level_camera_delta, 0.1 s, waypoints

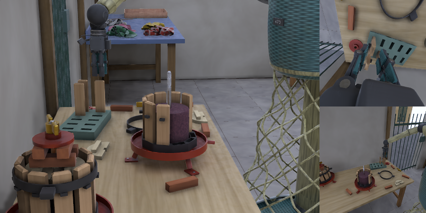R -251 430 1928, 0 100 0, -13 0 -99, 34. Base. Camera 1363, 0 29 96, 100 0 0

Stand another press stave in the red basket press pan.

R500533501500501500500 B500500500
